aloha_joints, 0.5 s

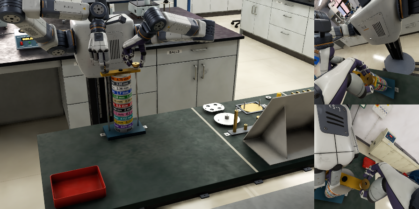R joints 135 31 -99 127 93 -88 105, 412 -67 313, 0 1 -100, 98 -19 0, 36, tips 14 21 124, 25 72 126, 6 72 126, -10 40 58, -22 41 53. L joints 102 33 -78 97 138 -93 -64, 409 62 312, 0 0 -100, 73 68 0, 36, tips 17 -20 124, 24 -71 125, 5 -71 125, -10 -41 57, -22 -41 52. Torso joints 599. Base. Camera 1772 -300 800, -85 29 -43, 32 95 -1
[1.788, 0.575, -1.354, 1.688, 2.402, -1.617, -1.114, 0.37, 0.017, -0.020, 0.124, 0.024, -0.071, 0.125, 0.005, -0.071, 0.125, -0.010, -0.041, 0.057, -0.022, -0.041, 0.052, 2.348, 0.533, -1.726, 2.211, 1.628, -1.541, 1.827, 0.38, 0.014, 0.021, 0.124, 0.025, 0.072, 0.126, 0.006, 0.072, 0.126, -0.010, 0.040, 0.058, -0.022, 0.041, 0.053, 0.599, 0.000, 0.000, 0.000]

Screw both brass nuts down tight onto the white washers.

[2.004, 0.827, -1.520, 2.061, 2.046, -1.113, -0.060, 0.40, 0.015, -0.020, 0.124, 0.024, -0.073, 0.125, 0.006, -0.074, 0.125, -0.010, -0.040, 0.065, -0.021, -0.039, 0.059, 2.095, 0.838, -1.556, 2.188, 1.756, -1.137, 0.581, 0.40, 0.015, 0.020, 0.124, 0.024, 0.074, 0.126, 0.006, 0.074, 0.126, -0.010, 0.040, 0.064, -0.022, 0.040, 0.058, 0.598, 0.000, 0.000, 0.000]
